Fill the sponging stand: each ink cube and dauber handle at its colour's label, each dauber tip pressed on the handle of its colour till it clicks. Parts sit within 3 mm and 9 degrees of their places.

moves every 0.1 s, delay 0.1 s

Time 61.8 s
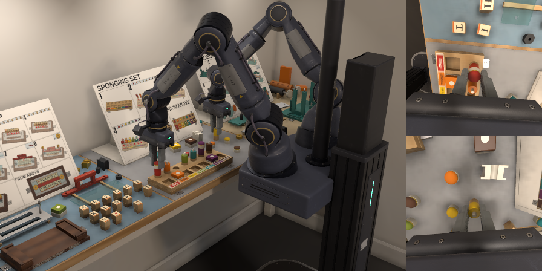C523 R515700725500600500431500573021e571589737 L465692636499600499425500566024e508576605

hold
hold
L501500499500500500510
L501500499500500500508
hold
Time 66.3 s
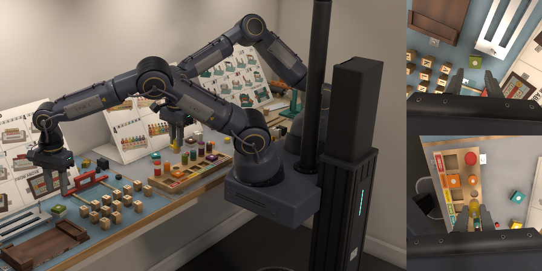C523 R479680651501600501425500567021e541592691 L395688585501600501409501541040e469601588

L503497502
hold
hold
hold
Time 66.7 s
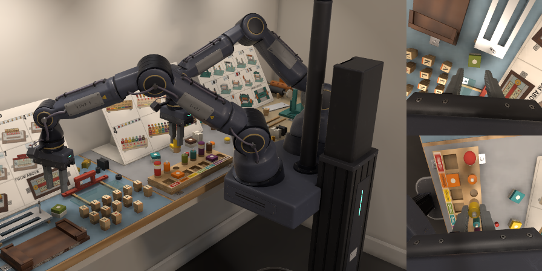C523 R479680652500600500425500567021e541592691 L396687586500600500409500542040e469601588

hold
R502501500 L502501500
R501511500 L501511500
R501522501 L501523500
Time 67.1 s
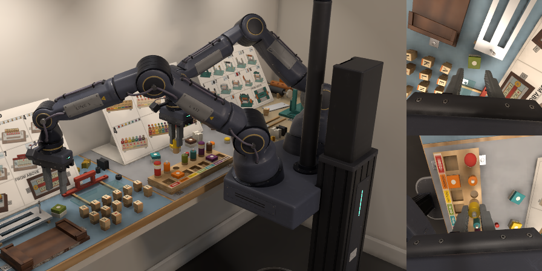C523 R479680652500600501425500567021e541592691 L395688586500600500409500541040e469601587

R501527501 L501529500
R502527500 L502529500
R502520500 L502524500
R501514500 L502517500500499501460
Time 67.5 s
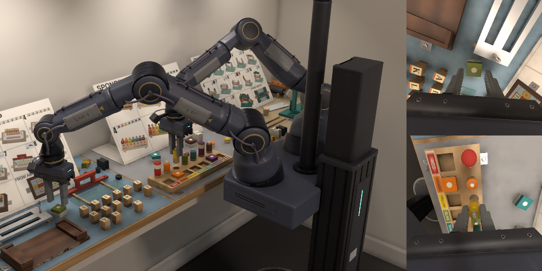C523 R479691652500600501425500567021e537595690 L395699586501600500409501541040e466606587

R501512500 L501509500
R501512500
R501508500
hold
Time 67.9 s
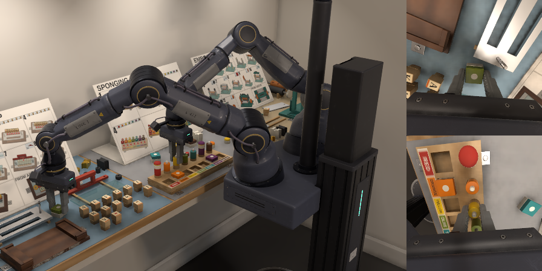C523 R479697652500600501425500567021e535598689 L395704586500600500409500541031e465608587

hold
hold
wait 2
R502499500500500500510 L502490500
R502499501500500500508 L502480500
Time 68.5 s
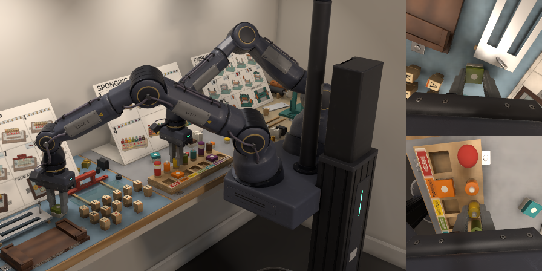C523 R479697652500600501425500567021e535598689 L395704586500600500409500541031e465608587

L501469501
L503462502
L513459509
L526461516500501500500
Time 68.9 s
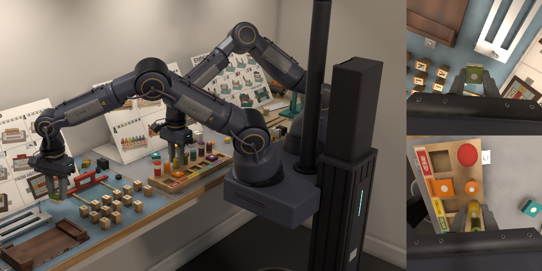C523 R479697652500600501425500567029e535598690 L396691586499600500409500541031e468602587

L537470523500502499500
R501498499 L543480526500503499500
R501491499 L545489529500504499500
R501482501 L547493530500505500500
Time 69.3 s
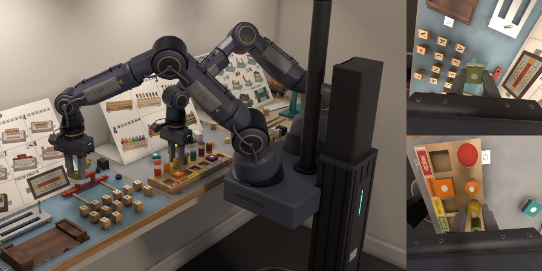C523 R479697652500600501425500567029e535598689 L411680596500600499410500544031e480588589

R502472506 L548496530501505500500
R505468513 L548498530501505500500
R509473528 L548499530500505499500
R513482542500499501500 L548499530500505499500
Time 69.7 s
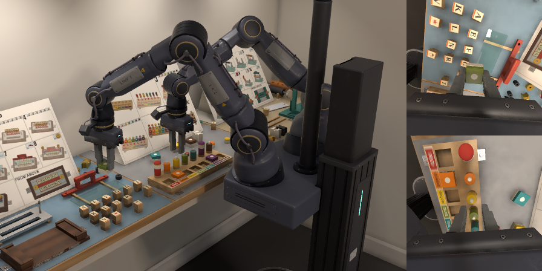C523 R480686656500600501425500567029e539593692 L430679609499600500413499550031e492578589

R515491551 L547498530500504499500
R516496553499500501505 L548498530500504500500
R516499553 L547499530500505500500
R516499553500500501500 L547499530500505500500
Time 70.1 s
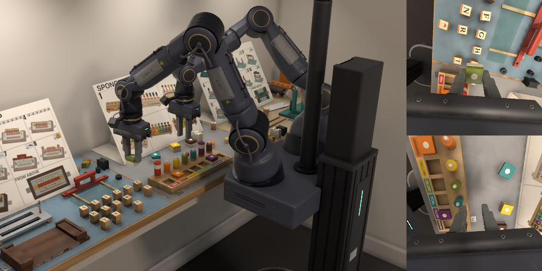C523 R486683677499600500425499566029e548588704 L450679621500600500417500556031e502573589

R516499552500499501500 L547499530500505499500
R516499552 L547500529500505499500
R516499553500500501500 L547501530501504500500
R516499553500500501500 L547503530501504500500
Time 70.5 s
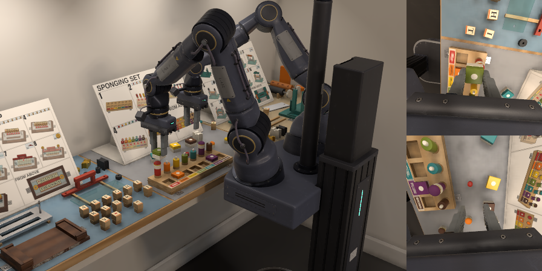C523 R492682699498600499425499566034e558585716 L469679634500600499421500561031e508571589

R516500552 L547507529500505500500
R515500552500500501500 L545512528500505499500
R516499554500500501500 L541521526
R516499553500499501500 L535528522
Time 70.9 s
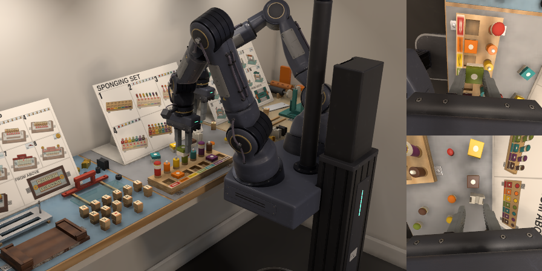C523 R498682721496600499424498566034e567585725 L488683646500600499425500566031e507570592

R516499552500499501500 L523529514
R516500552500500501500 L512525506
R515501551500500501500 L504514502
R514504548500500501500
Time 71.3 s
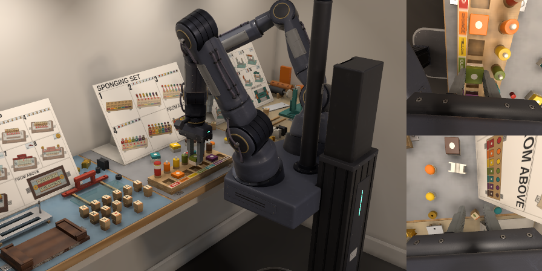C523 R504683743495600498424497565034e575587733 L496695652500600500425501566031e497574603

R511510535
R507514518 L501499499
R503510507
hold
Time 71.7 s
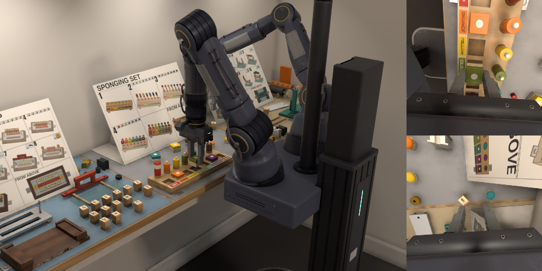C523 R508687756494600498424497565034e578590738 L496695652500600500425500566031e496574604

hold
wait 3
R500500499 L500500499
R499500498
hold
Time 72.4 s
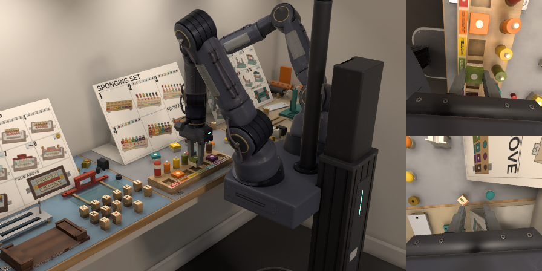C523 R508687756494600498424497565034e578591739 L496695652500600500425500566031e496574604

R500499499
hold
R500499501 L501500499
R494499506500500501500 L500503499500500501500
R487501511 L500506499
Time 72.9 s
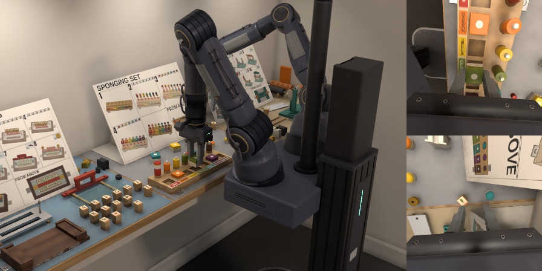C523 R508687756494600498424497565034e577591739 L496695652500600500425500566031e496574604

R483510515500500501500 L500508500
R483519514501501501500 L501510499
R489525510 L501511499
R495527504 L501509499
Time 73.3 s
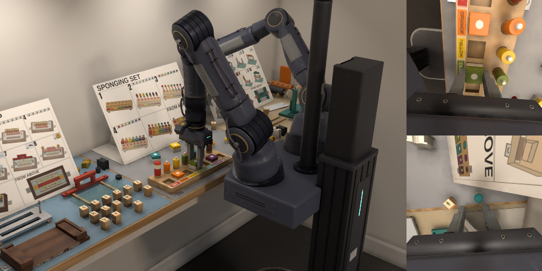C523 R501692762493600498424496565034e572597742 L495699651500600500425500566031e494575608

R499526502 L501505499
R500522501
R501517500
R501513499
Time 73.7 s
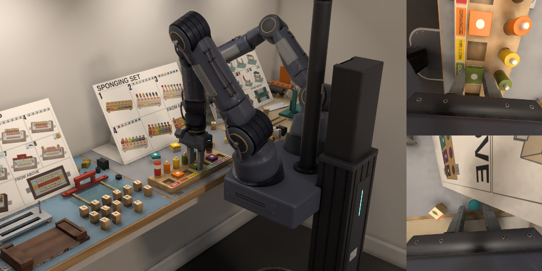C523 R499702763493600499425495565034e568603744 L495701651499600500425500566031e492576610

R501507499
hold
hold
R500499500500500500466
hold
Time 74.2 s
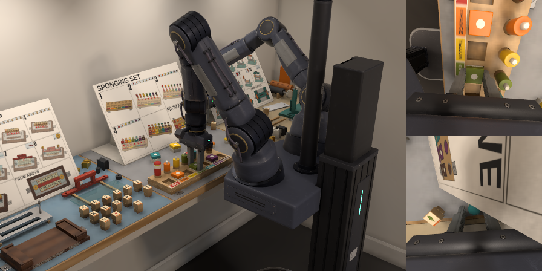C523 R499706763493600499425495565034e567604745 L496701651499600500425500566031e492576610

hold
hold
hold
hold
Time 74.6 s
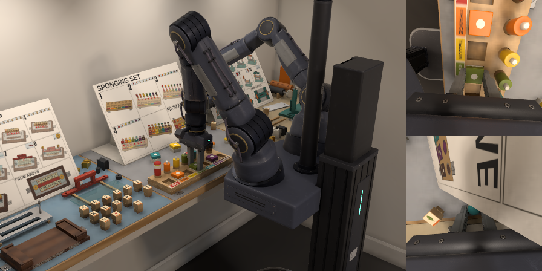C523 R499706763493600499425495565024e567605745 L496701651499600500425500566031e492576610

hold
hold
L501500500500500500510
L501500500500500500508
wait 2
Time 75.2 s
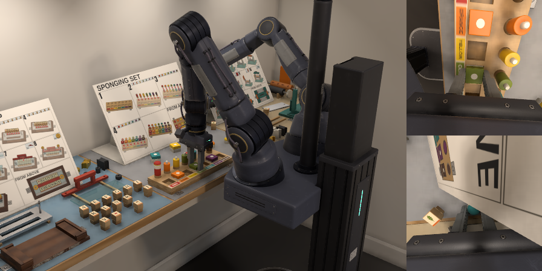C523 R499706763493600499425495565024e567605745 L496701652500600500425500566039e492576610

hold
hold
R501495499 L500494499
R501487499e506497501 L500485499
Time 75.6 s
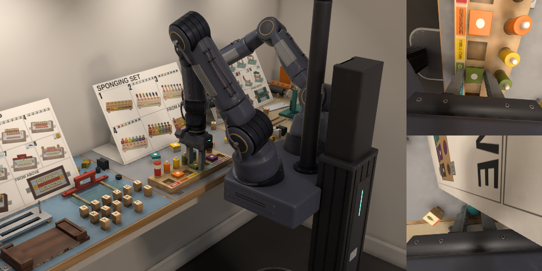C523 R499706763493600499425495565024e567605745 L496701651500600500425500566039e492576610

R502476498e509492499 L498475500
R503467498e511486495 L493467500
R506460494e513479491 L480465502500499501500
R511457489 L464473505500498501500
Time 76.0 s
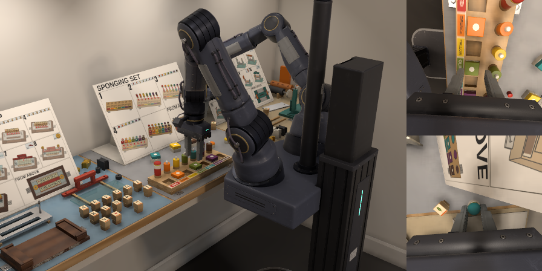C523 R500695763492600499425495565024e570601744 L493690652499600500425499566039e498573601

R517464480 L451481508500497503500
R522479467 L444488507500494504500
R518492456 L443492507501493506505
R507497449 L441496508501493506500
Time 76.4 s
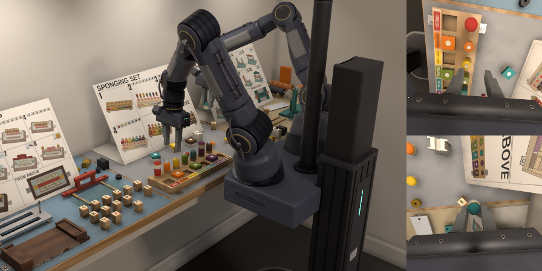C523 R507683753492600499425495566024e579590738 L473683655495600500421496561039e498573599

R498499446 L441497508500493506500
R492500448 L442498508500492506500
R491499447 L442498508500492507500
R490499446 L441499508500493507500
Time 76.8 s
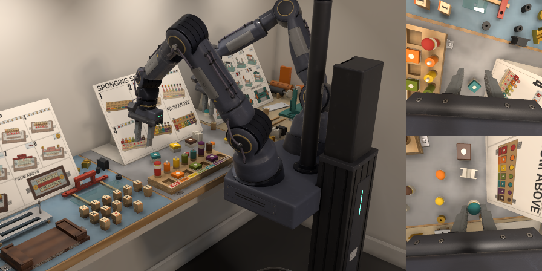C523 R506683731493600499425495565024e578584731 L448681658487599499416490553039e491577604

R490499447 L442498508500493507500
R491500448 L444498507500493506500
R490499447 L443498508500493506500
R490500447 L442499508499493506500e475526518
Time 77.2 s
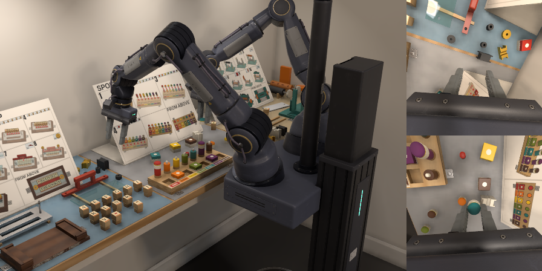C523 R502683709493600499425495566024e571582724 L423681661480598497412483544044e482584610

R490499447 L441500508499493507500
R491499448499501500500 L442501508499493507500
R491499449 L444504508499493506500
R491500450 L446508508499493506500
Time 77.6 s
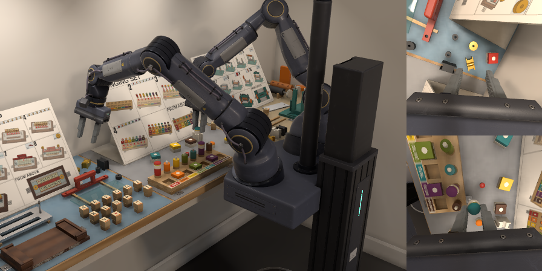C523 R497683687493600499425495566024e563581714 L399681664472596493409476535044e471595619

R492499455 L455514506499494506500
R494499465500500501500 L470518504499496505500
R497499478 L484515502499497503500
R500499491 L495507502
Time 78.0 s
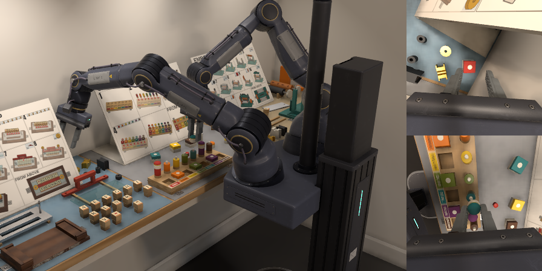C523 R494683670492600499425495566024e556582705 L382688666467594489408472529044e463610628

hold
hold
L502499500500500501500
hold
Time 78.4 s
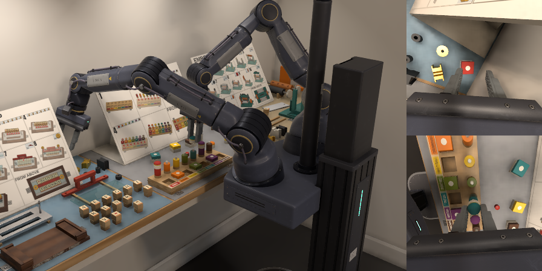C523 R494683668492600499425495566024e555582704 L381689666467594489408471528044e463613629

hold
L501498500
hold
hold
R502500501
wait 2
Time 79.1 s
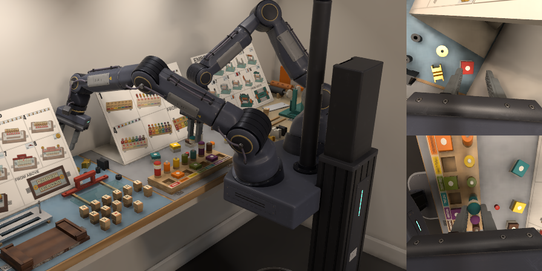C523 R494683669492600499425495566024e555582704 L381689666466593489409470528044e463613629

hold
R501508500 L502509500500501501500
R501516500501500499500 L502520500500502502500
R501517500 L501527500
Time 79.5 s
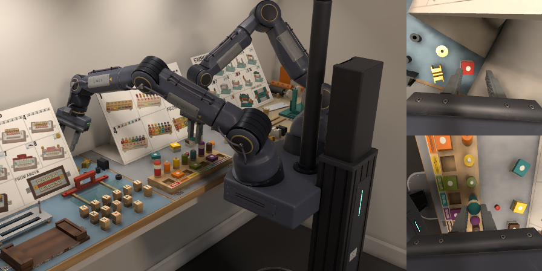C523 R494686669492600499425495566024e555582704 L381692666465593489409470529044e463613629

R501512500 L501524500500501501500
R502512500 L502521500
R502512500 L502515500
R502511501 L501508500
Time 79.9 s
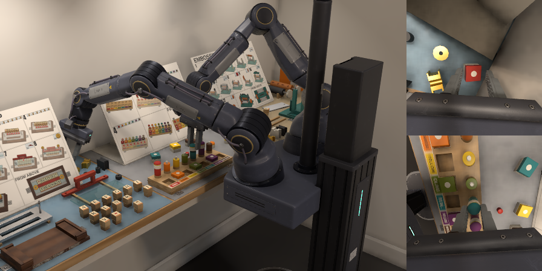C523 R494690669493600499425495566024e551585703 L381702666464593489410469530044e461616630

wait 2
L501499500500500500460
L501499500500500500460
L501499500500500500460
hold
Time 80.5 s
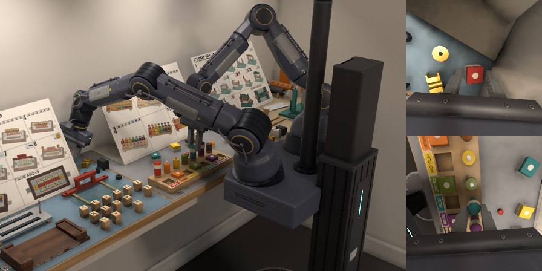C523 R494692669493600499425495566024e550585703 L381703666464593489410469530043e461618631

L501498500500500500490
L501498501500500500490
L501499501500500500490
R502503500 L502499500
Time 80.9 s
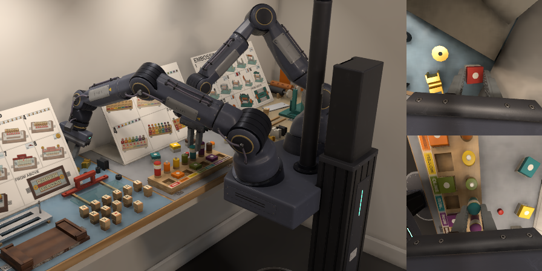C523 R494692669493600499425495566024e550585703 L381703666464593489410469530034e461618631

R502500500
hold
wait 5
L502498501
hold
